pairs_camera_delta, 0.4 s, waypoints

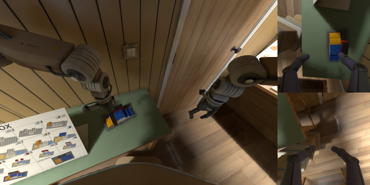R 324 136 513, 0 67 75, 100 0 0, 42, tips 0 -30 146, 0 29 146. L -136 118 474, 0 66 76, -50 -65 57, 80, tips 0 49 146, 0 -48 147. Base. Head 0 48. Camera 624, 0 -67 -74

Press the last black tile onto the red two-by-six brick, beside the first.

R: position x=+0 y=+0 z=+0 rotation rx=-0.5 ry=+0.1 rz=-0.1 index index_x=+0 index_y=+0 index_z=+0 | L: position x=+0 y=+11 z=-23 rotation rx=-1.0 ry=+0.2 rz=+0.0 grip=-1 index index_x=+0 index_y=+0 index_z=+0 | base forward=+0 left=+0 turn_left=+0.0 | head pan=+0.0 tilt=+0.2
